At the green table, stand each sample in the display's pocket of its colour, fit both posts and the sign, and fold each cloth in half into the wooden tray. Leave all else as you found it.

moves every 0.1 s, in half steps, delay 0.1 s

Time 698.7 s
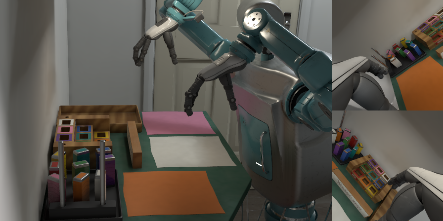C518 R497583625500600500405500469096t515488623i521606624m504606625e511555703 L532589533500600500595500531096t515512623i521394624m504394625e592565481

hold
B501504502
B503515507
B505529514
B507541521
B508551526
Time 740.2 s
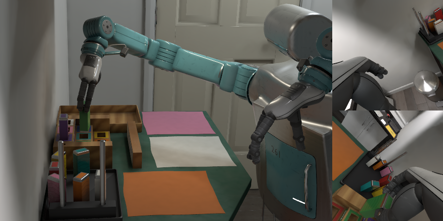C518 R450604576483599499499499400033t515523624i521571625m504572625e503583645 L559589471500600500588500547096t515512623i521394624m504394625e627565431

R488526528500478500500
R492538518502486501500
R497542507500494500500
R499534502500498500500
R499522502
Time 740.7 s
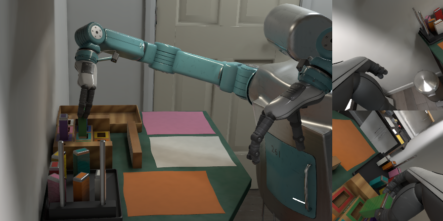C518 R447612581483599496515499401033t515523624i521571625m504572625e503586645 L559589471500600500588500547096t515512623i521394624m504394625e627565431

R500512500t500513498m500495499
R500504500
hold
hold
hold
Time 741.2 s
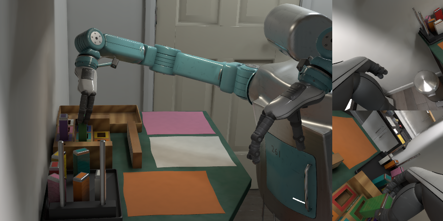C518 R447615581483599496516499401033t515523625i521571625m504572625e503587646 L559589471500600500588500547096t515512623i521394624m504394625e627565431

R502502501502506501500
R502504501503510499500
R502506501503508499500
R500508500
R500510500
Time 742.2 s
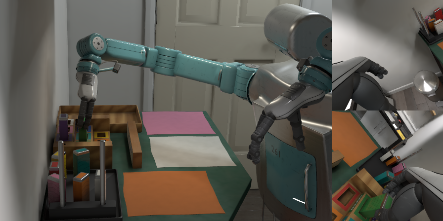C518 R447619582483599499510501401033t515523625i521571625m504572625e504588647 L559589471500600500588500547096t515512623i521394624m504394625e627565431

R500512500
R500512500
R500510500
R500508500
R500500500
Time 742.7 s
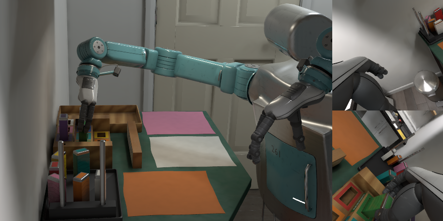C518 R448622582483599499510501401033t515523625i521571625m504572625e504589648 L559589471500600500588500547096t515512623i521394624m504394625e627565431

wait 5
Rt501510498i500494499m500497499
Rt500503500i500498500m500499500
Rt500499500i500501500m500501500
Rt500499500i500501500m500501500
Rt500498500i500502500m500502500
Rt500498500i500503500m500503500
Rt500494500i500505500m500506500
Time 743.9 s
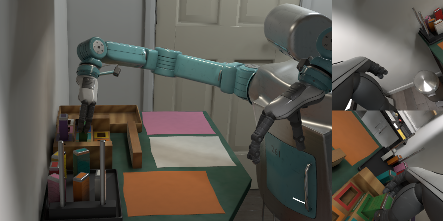C518 R448621582483599499510501401037t515521625i521573626m504573625e504589648 L559589471500600500588500547096t515512623i521394624m504394625e627565431

Rt500495500m500503500
Rt501497500
hold
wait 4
R500498500
R500494500
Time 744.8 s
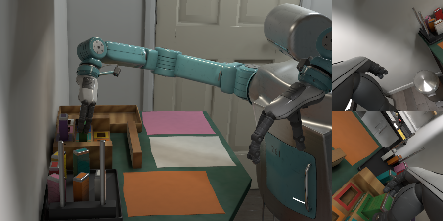C518 R448622582483599499510501401047t515516625i521577626m504577625e504589648 L559589471500600500588500547096t515512623i521394624m504394625e627565431

R500486500
R500476500
R500468500
R500462500
R498462499
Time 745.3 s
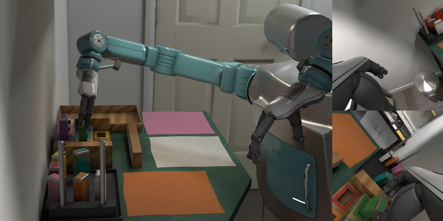C518 R448616582483599499511501401047t515516625i521577626m504577625e504588647 L559589471500600500588500547096t515512623i521394624m504394625e627565431

R501476498
hold
R500498500
hold
R501500498t500501500i500499500
R503500488
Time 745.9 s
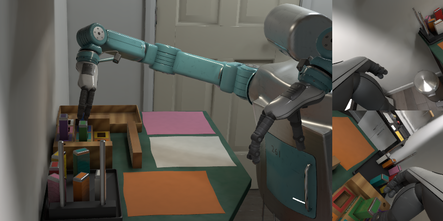C518 R448611582483599499510501401047t515516625i521577626m504577625e503586645 L559589471500600500588500547096t515512623i521394624m504394625e627565431

R508500477
R511500464497502501500
R515500454
R517498444498504499500
R520498439498504499500e491492481
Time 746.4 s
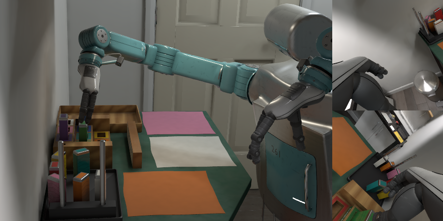C518 R450611573483599498509500400045t515517625i521577626m504577625e502586644 L559589471500600500588500547096t515512623i521394624m504394625e627565431

R521498437497502501500
R520498439497502501500
R521500437496502498500
R521500437496504498500
R521498437497504501500
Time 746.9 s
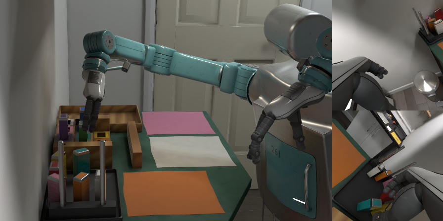C518 R456611556483599497507498400045t515517625i521577626m504577625e499585637 L559589471500600500588500547096t515512623i521394624m504394625e627565431

R522498438497502501500
R522498438497502501500e490490467
R520502439497502501500e491488466
R520504439497502501500
R518506438498502499500
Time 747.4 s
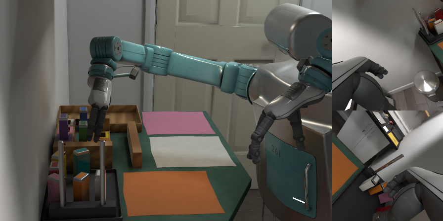C518 R461611539483598495504496400045t515517625i521577626m504577625e496583628 L559589471500600500588500547096t515512623i521394624m504394625e627564431

R518510438498502499500
R518512438
R520518439
R517522444
R514528458e497504472
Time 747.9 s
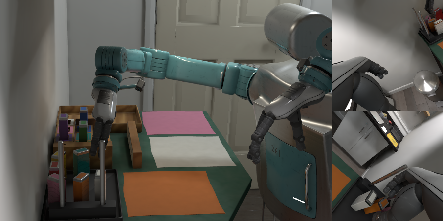C518 R466614523483598495503495400045t515517625i521577626m504577625e494583616 L559589471500600500588500547096t515512623i521394624m504394625e627564431

R507530473e498504484
R504528486
R502522496
hold
hold
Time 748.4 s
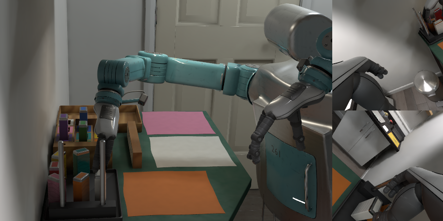C518 R468621518483598495503495400045t515517625i521577626m504577625e493585612 L559589471500600500588500547096t515512623i521394624m504394625e627565431

R500500500
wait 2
R500504500501500503500
R503508499502500505500
R503514499504502506500
R503516499504502506500
R501520498
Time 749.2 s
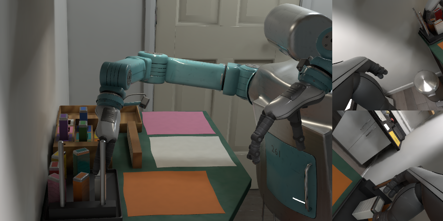C518 R468623518480598496502496400045t515517625i521577626m504577625e493585612 L559589471500600500588500547096t515512623i521394624m504394625e627565431

R500522500503500503500
R500520500
R500514500
R500510500
R500508500
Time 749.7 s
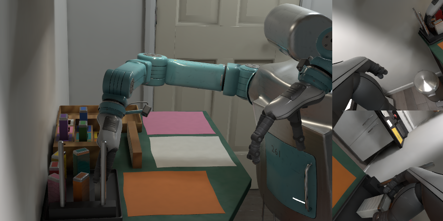C518 R468628517477597498502499400045t515517625i521577626m504577625e493587612 L559589471500600500588500547096t515512623i521394624m504394625e627565431

hold
hold
Rt500502500i500499500m500499500
Rt500506500i500494500m500495500
Rm500495500
Rt500506500i500494500m500495500
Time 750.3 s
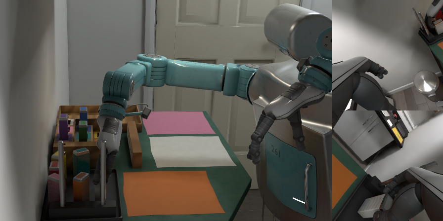C518 R468629517477597498502498400039t515520625i521573626m504575625e493587612 L559589471500600500588500547096t515512623i521394624m504394625e627565431

Rt500501500i500494500m500495500
Ri500499500m500495500
Rt500506498i500497499m500499499
Rt501513497i499495498m500499499
Rt501517496i499491498m500498499
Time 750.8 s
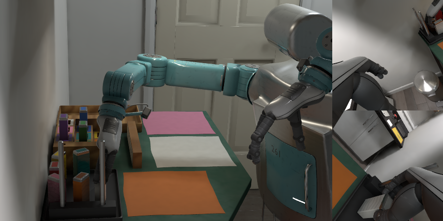C518 R468629517477597498502498400035t515521625i521570626m504571626e493587612 L559589471500600500588500547096t515512623i521394624m504394625e627565431

Rm500496499
Ri500490498
hold
Rt501514497
hold
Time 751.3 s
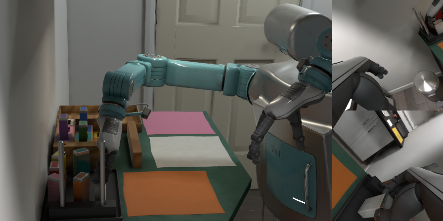C518 R468629517477597498502498400033t515523624i521571626m504572625e493587612 L559589471500600500588500547096t515512623i521394624m504394625e627565431

hold
hold
hold
hold
hold
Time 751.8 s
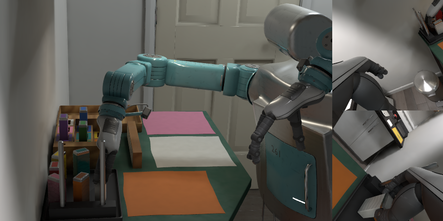C518 R468629517477597498502498400033t515523624i521571626m504572625e493587612 L559589471500600500588500547096t515512623i521394624m504394625e627565431

hold
hold
hold
hold
hold
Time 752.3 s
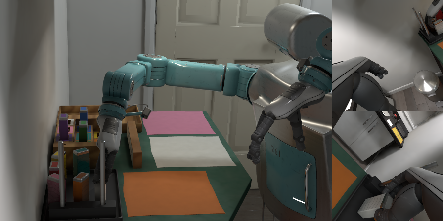C518 R468629517477597498502498400033t515523624i521571626m504572625e493587612 L559589471500600500588500547096t515512623i521394624m504394625e627565431

hold
hold
hold
hold
hold
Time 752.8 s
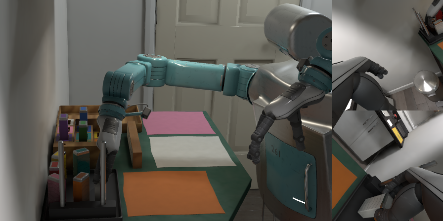C518 R468629517477597498502498400033t515523624i521571626m504572625e493587612 L559589471500600500588500547096t515512623i521394624m504394625e627565431

hold
hold
R500488500
R500476500
R500460500
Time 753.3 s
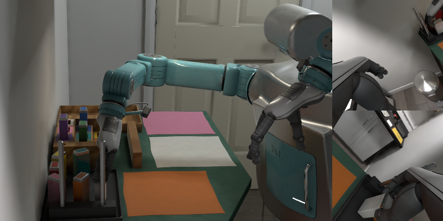C518 R468627518477597498502498400033t515523624i521571626m504572625e493587612 L559589471500600500588500547096t515512623i521394624m504394625e627565431

R500450500
R500440500e503468493
R500436500e504466491
R499434502e505468493
R499436506e505472498
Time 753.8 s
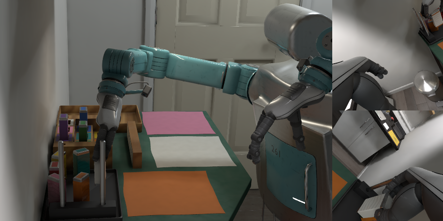C518 R468613518477597498502498400033t515523624i521571626m504572625e494581611 L559589471500600500588500547096t515512623i521394624m504394625e627565431

R493448525500498500500e504482515
R487462545497496501500t501513497m500495498e505490535
R484478558497494501500
R484486563497494501500
R483492565498494499500
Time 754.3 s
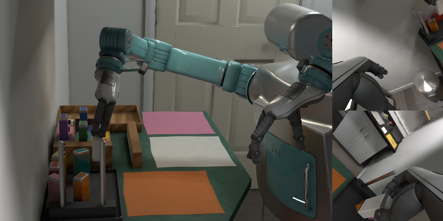C518 R466602528477597496506497400033t515523624i521570626m504571625e495577616 L559589471500600500588500547096t515512623i521394624m504394625e627564431

R483490565497494501500
R483490565499492502500
R483490565499492502500
R481490564498494499500
R483490565498494499500
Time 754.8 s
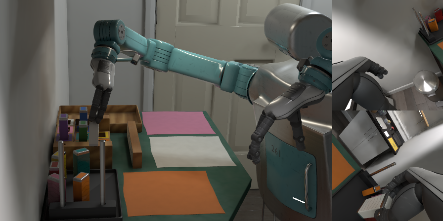C518 R461599545476597492512495401033t515522624i521570626m504571625e497580629 L559589471500600500588500547096t515512623i521394624m504394625e627565431

R483490565499494502500e514502539
R482490562499494502500e516498538
R482492562500496500500
R479492563500496500500
R479494563500496500500
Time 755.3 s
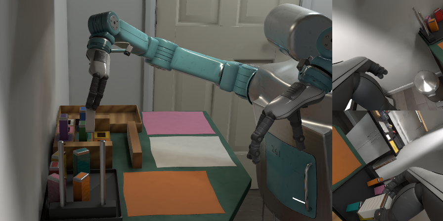C518 R456597562476596489517493402033t515522624i521570626m504571625e501581639 L559589471500600500588500547096t515512623i521394624m504394625e627565431

R479496563
R479496563499498502500
R477498564
R476500561
R476500561501500498500
